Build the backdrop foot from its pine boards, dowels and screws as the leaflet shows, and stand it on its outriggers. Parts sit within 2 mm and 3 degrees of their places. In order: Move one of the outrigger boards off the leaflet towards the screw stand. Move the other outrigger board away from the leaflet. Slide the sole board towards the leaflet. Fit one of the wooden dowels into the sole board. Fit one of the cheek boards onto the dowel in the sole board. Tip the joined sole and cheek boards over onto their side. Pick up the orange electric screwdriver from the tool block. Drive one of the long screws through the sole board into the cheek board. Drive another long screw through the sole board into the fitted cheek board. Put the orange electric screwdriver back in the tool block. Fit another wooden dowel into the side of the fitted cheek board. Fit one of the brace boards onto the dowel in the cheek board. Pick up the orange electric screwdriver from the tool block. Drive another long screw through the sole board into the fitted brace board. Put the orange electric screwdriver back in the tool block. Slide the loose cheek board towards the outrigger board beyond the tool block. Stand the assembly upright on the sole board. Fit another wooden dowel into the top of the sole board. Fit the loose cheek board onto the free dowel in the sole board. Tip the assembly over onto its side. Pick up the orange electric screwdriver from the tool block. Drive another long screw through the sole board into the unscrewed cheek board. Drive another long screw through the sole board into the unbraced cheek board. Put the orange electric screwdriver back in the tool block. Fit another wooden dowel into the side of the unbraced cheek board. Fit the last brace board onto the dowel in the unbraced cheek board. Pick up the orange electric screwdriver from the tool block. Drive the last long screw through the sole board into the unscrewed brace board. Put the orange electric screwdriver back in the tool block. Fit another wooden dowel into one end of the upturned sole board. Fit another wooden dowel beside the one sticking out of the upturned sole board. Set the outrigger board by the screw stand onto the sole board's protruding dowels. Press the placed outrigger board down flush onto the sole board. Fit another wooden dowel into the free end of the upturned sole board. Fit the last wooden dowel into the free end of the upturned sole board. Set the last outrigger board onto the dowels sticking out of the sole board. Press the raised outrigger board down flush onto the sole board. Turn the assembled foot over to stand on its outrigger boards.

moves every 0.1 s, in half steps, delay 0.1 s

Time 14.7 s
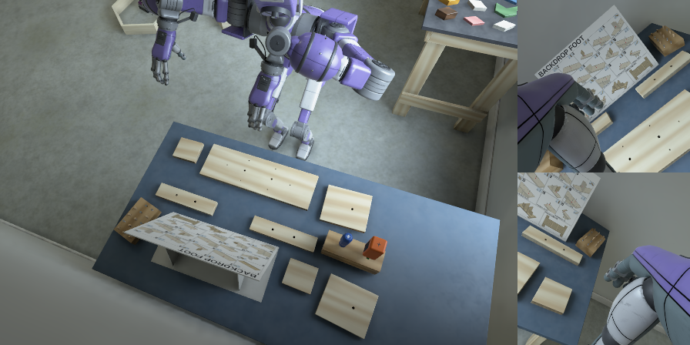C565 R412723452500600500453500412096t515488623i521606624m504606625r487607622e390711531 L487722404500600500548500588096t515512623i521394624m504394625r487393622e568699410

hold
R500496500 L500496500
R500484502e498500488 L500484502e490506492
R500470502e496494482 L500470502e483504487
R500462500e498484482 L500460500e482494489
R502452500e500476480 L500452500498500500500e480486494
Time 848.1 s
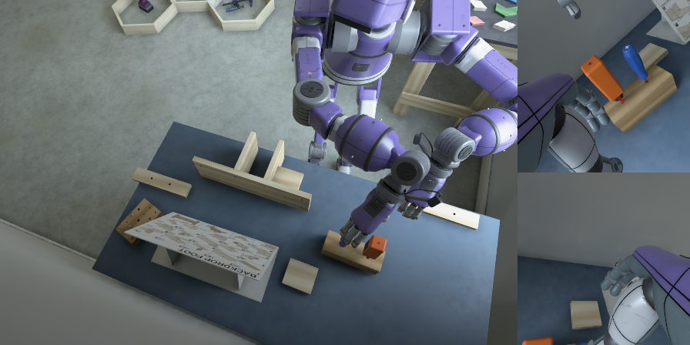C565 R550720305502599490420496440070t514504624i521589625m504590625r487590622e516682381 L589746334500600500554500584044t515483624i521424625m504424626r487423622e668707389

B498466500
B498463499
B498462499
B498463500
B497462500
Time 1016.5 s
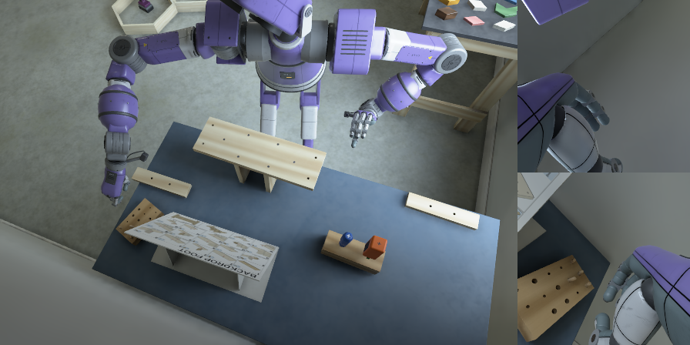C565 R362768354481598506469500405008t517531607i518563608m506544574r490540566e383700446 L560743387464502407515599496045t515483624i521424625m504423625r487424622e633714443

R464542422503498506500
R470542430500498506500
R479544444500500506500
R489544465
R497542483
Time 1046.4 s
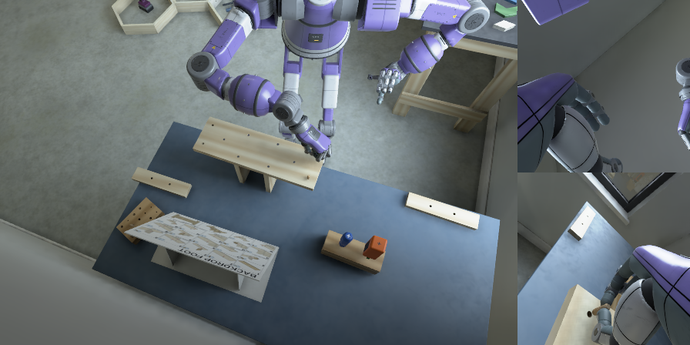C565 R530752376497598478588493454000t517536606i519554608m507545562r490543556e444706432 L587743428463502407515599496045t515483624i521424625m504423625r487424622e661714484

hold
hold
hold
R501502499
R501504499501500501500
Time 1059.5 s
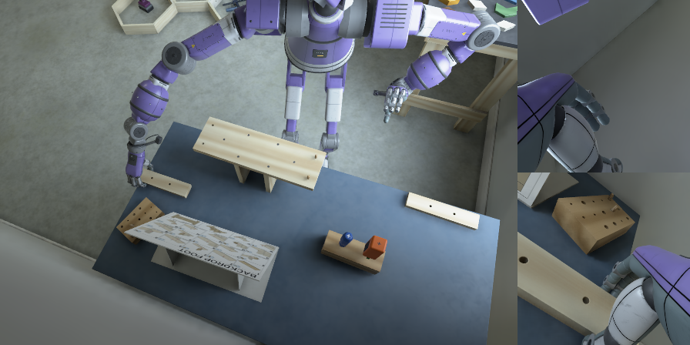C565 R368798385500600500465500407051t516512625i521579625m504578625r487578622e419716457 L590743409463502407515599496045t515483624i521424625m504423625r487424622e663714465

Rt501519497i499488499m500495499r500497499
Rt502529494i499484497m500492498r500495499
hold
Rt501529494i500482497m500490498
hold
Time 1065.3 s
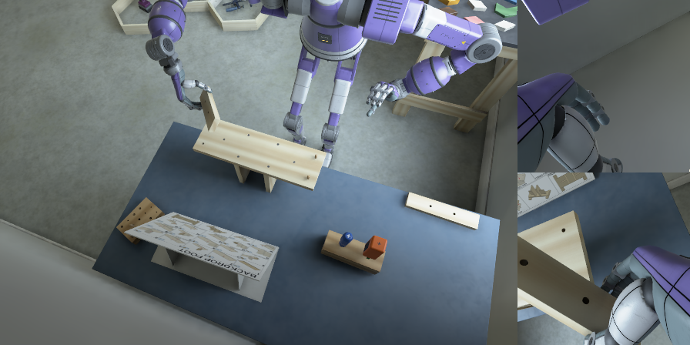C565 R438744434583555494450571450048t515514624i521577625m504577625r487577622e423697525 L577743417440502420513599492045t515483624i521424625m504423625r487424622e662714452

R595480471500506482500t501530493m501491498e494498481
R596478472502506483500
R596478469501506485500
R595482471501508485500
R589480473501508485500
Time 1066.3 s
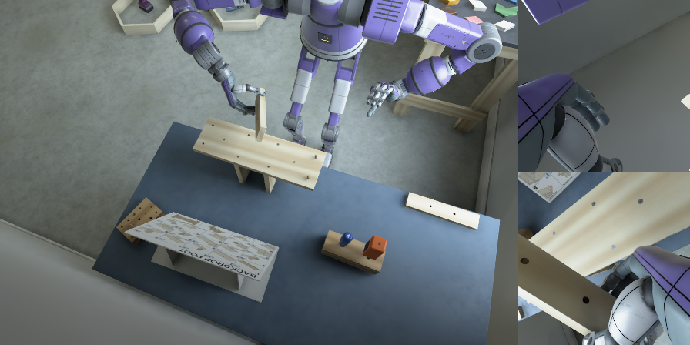C565 R485733420594531486466584458048t515514624i521577625m504577625r487577622e421700509 L577743417440502420513599492045t515483624i521424625m504423625r487424622e662714452

hold
hold
L491500500493498496500t500503501i500497500m500497500r500497500
L479500498481496492500t500508501i500491500m500492500r500491500
L464500495469494486500t500513500i500486500m500487500r500486500
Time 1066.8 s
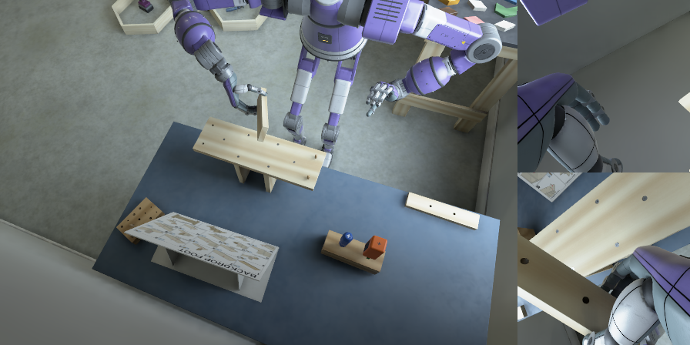C565 R486733420594531485466584457048t515514624i521577625m504577625r487577622e421700508 L576743417441500419515598488048t515485624i521422626m504422625r487422622e662717454

L452502493458490480500t500514500i500486500m500486500r500485500
L446502492453488477500m500490500
L441502491451490476500
L441502491451490476500
L441502491450488475500
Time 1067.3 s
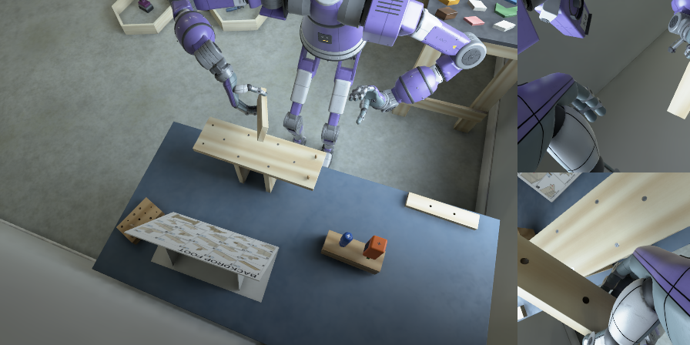C565 R486733420594531485466584457048t515514624i521577625m504577625r487577622e421700508 L562742414447476419535581453079t515500625i521406626m504406625r487405622e656734459

L442500490451490476500
L443502488451490476500e475528466
L443502488451490476500e477514445
L442500490452488475500e478504439
L446498496452488475500e483496443
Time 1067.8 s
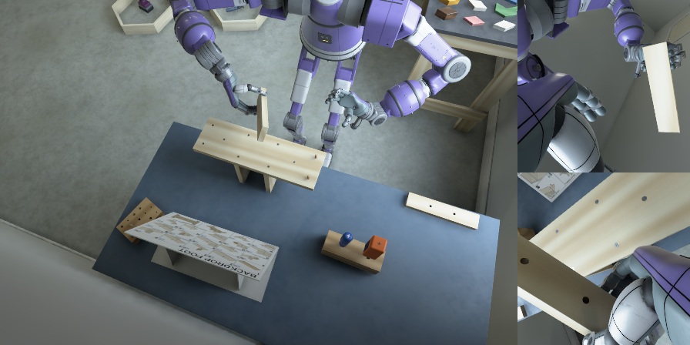C565 R486733420594531485466584457048t515514624i521577625m504577625r487577622e421700508 L546742412448451430556542428079t515500625i521406626m504406625r487405622e648741449

L445498505450490476500e484492444
L448496522450490476500e487490452
L447494535450490475500e490486459
L447492544451490476500e490486463
L451490546451488476500e490488468
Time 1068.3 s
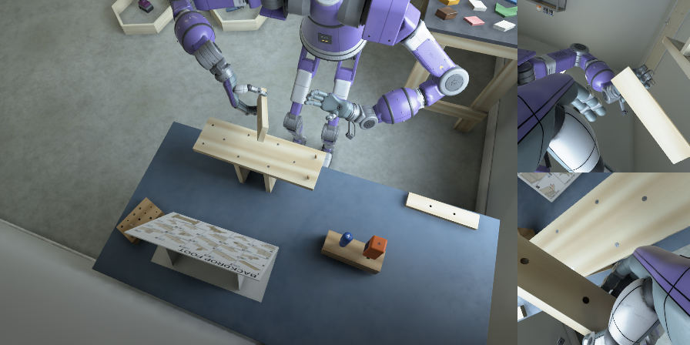C565 R486733420594531485466584457048t515514624i521577625m504577625r487577622e421700508 L531740418441435452568492427079t515500625i521406626m504406625r487405622e644739436

L451490546451488476500e488492471
L448490547451490474500e485498474
L449490545451490474500e481508481
L451490544451488476500e478522495
L450488548451488476500e471542516
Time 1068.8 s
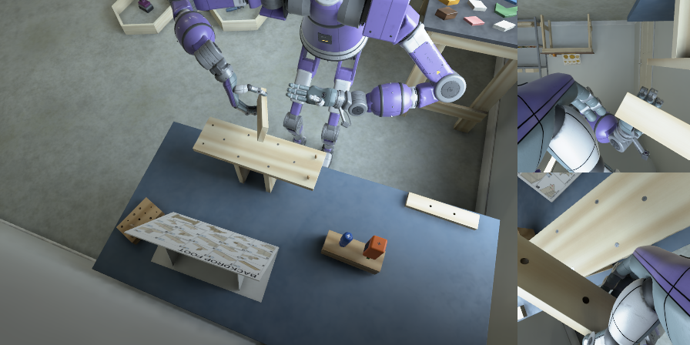C565 R486733420594531485466584457048t515514624i521577625m504577625r487577622e421700508 L517737430431432475569450447079t515500625i521406626m504406625r487405622e640740431

L450488543451490476500e465562540
L457488522451492476500e462564546
L465488488453488477500e460550533
L476488451455490478500e468518492
L483488416457490479500e477486449
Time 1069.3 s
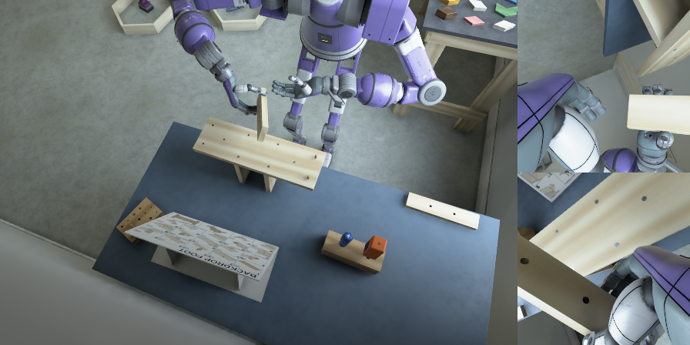C565 R486733420594531485466584457048t515514624i521577625m504577625r487577622e421700508 L504734437418443498557419489079t515500625i521406626m504406625r487405622e629754438

L487486400458490480500e484464428
L490486400460490481500e487456430
L492484400460490481500e487454434
L492486408462490482500e486458445
L494490431471492487500e488470462
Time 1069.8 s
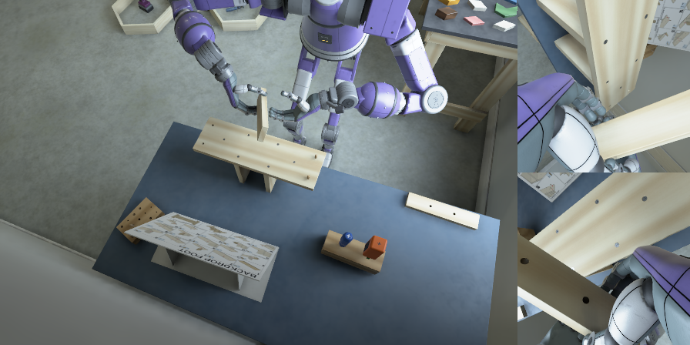C565 R486733420594531485466584457048t515514624i521577625m504577625r487577622e421700508 L500731411409461510541413528079t515500625i521406626m504406625r487405622e626743420

L495492454482494491500
L498496478491496495500
L499498493
hold
hold
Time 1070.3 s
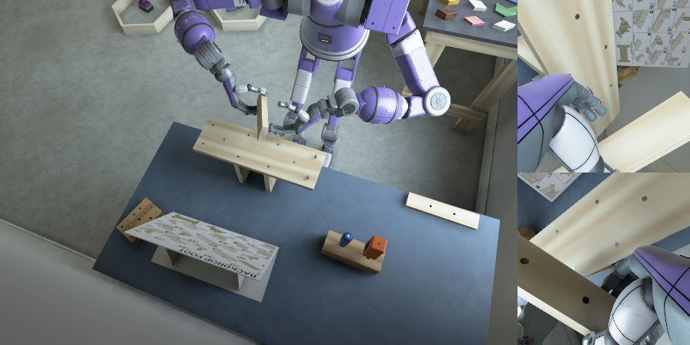C565 R486733420594531485466584457048t515514624i521577625m504577625r487577622e421700508 L499730402406468512534415540079t515500625i521406626m504406625r487405622e624740417

L492498502
L485496503
L474492502
L467488503
L464488504
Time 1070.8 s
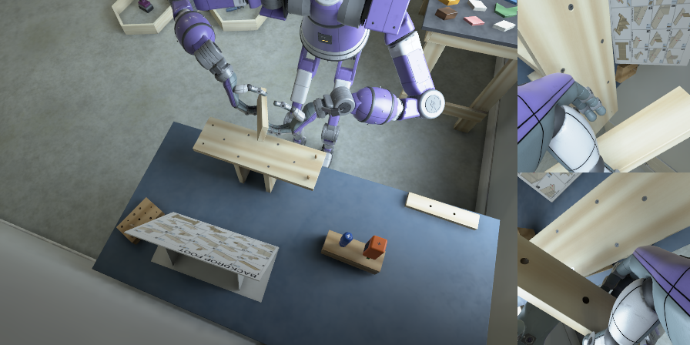C565 R486733420594531485466584457048t515514624i521577625m504577625r487577622e421700508 L495728403406467511534415540079t515500625i521406626m504406625r487405622e620742416

L468488505
L478492504
L488496501
hold
hold
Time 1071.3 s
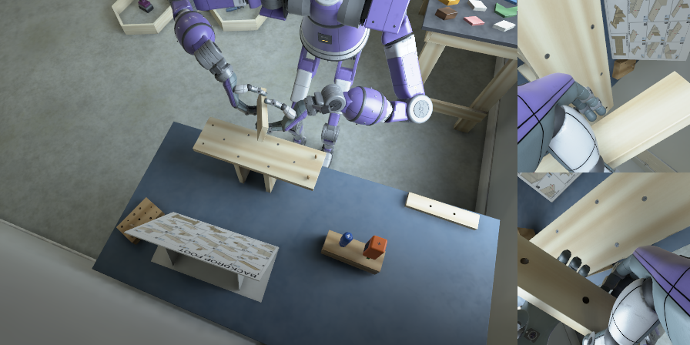C565 R486733420594531485466584457048t515514624i521577625m504577625r487577622e421700508 L489726403406468511534415540079t515500625i521406626m504406625r487405622e612745414

hold
Lt500495500i500505500m500506500r500506500
Lt500490500i500510500m500511500r500511500
Lt500489500i500511500m500512500r500512500
Lt500490500i500511500m500512500r500512500
Lt500490500i500511500m500511500r500510500
Lt500491500i500505500m500505500r500505500
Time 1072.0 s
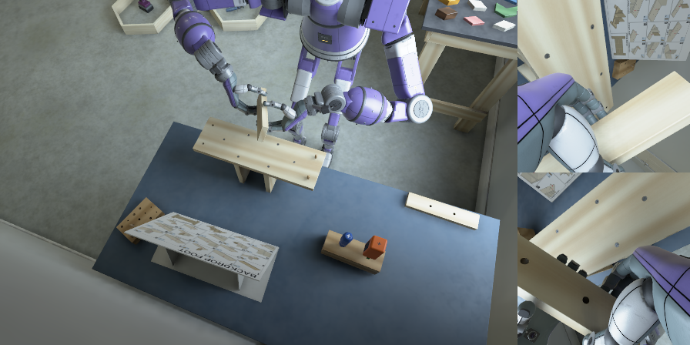C565 R486733420594531485466584457048t515514624i521577625m504577625r487577622e421700508 L489726403406468511534415540053t515488625i521420626m504420625r487420622e612745414

L499500502t500501500i500500499m500500499r501500500
Lt501485498i500508499m500504499r500502500
Lt503469493i500517497m500509498r500504499
L500500500t504458487i499524495m500513497r500506499
Lr500507499
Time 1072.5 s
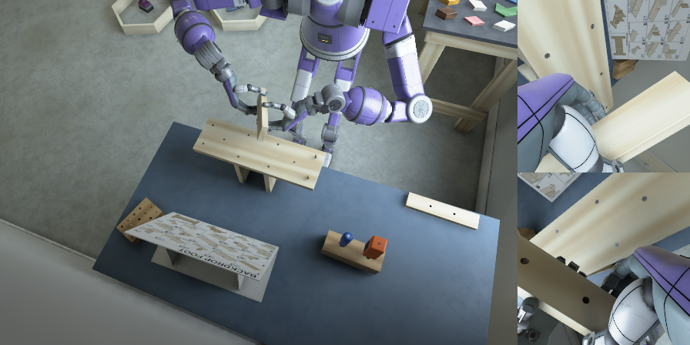C565 R486733420594531485466584457048t516514624i521577625m504577625r487577622e421700508 L489726403406468511534415540048t515485624i521422625m504422625r487422622e612745414

Lt503458486i499527493m501517496
hold
Lt503459487m501516496r501507499
Lt502462488i500524494m500514496r501506499
Rt500515498i500491498m500496499r500498500 Lt501468492i500520496m500512497r501505499
Rt501500500i500499500m500499500r500499500 Lt501472494i500517497m500511498r500504499
Rt500499500i500501500m500501500r500501500 Lt501475495i499515497m500510498
Rt500499500i500502500m500502500r500502500 Lt500477496m500509498r500503500
Rt500499500i500502500m500503500r500503500 Lt500478496i500514498
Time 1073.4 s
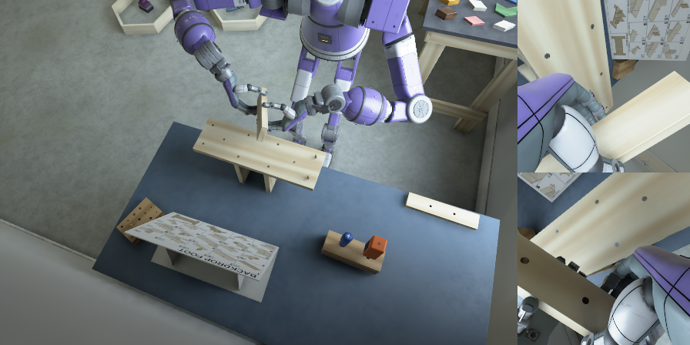C565 R486733420594531485466584457053t516511624i521579625m504579625r487578622e421700508 L489726403406468511534415540048t515486625i520423625m503423626r487422622e612745414

Rt500498500i500503500m500503500r500504500 Lt501471493i500517497m501511497r500504500
Rt500493500i500508500m500508500r500509500 Lt502462489i500522495m501513496r501506499
Rt499494500r500509500 Lt503458487i499525494m501515496
Rt499497500 Lt503457486r501507499
Ri500502500m500502500
Lt502459487i500524494r500506499
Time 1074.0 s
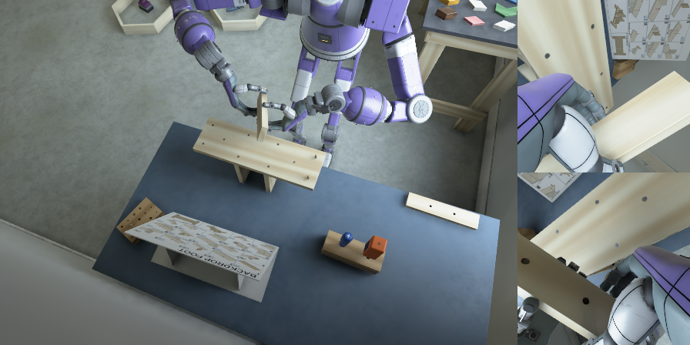C565 R486733420594531485466584457067t515505625i521587625m504586625r487588622e421700508 L489726403406468511534415540048t515486624i521423625m504423625r488423622e612745414

Rt500501500 Lt501463490i500522495m500513497
R495500502 Lt500467492i500520496m500512497r500505499
R485496503 Lt500471493i500517496m500511497r500504499
R473490504 Lt500475495i500515498m501510498
R460486506 Lt499477496i500514498m501509498r500503499
R458486507 Lt500476495
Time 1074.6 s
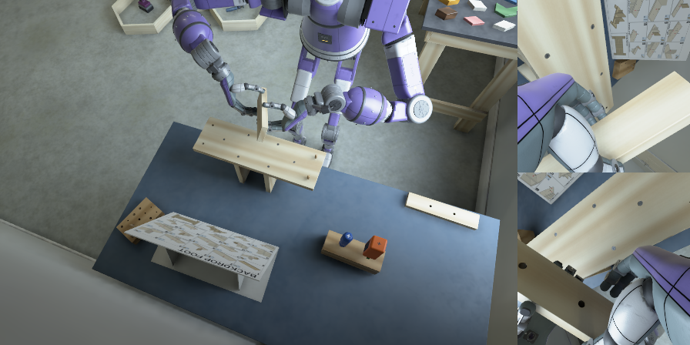C565 R482732420594531485466584457066t515506624i521587626m504587625r487588622e421699510 L489726403406468511534415540048t515486624i521423625m504423626r487423621e612745414

R468490505 Lt500471494i499516497m500510498
R480494503 Lt502465491i499519496m500512497r501504500
Lt503459488i499523494m500514496r501505499
Lt503458487i500525494m501515496r501506499
R500500500 Lr500506499
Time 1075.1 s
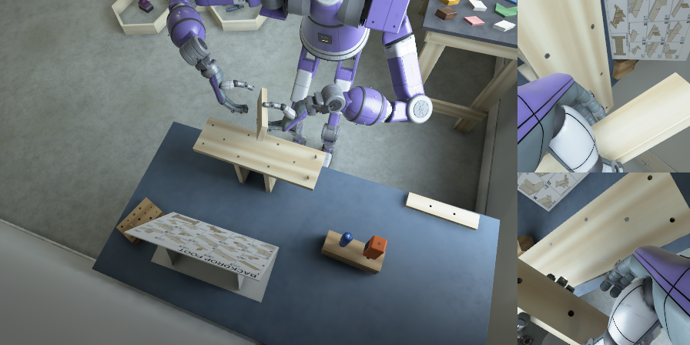C565 R475729421594530485466584457066t515506624i521587626m504587625r487588622e422699514 L489726403406468511534415540048t515486624i521423626m504423625r488422621e612745414

Lt503459487i499524494
Rt504503501i500503500m500501500 Lt503460488i499523494m500514496
Rt531520499i501515497m500512501r500504500
Rt552544486i503538486m500528500r499516499
Rt550565468i504542481m500548490r497535492
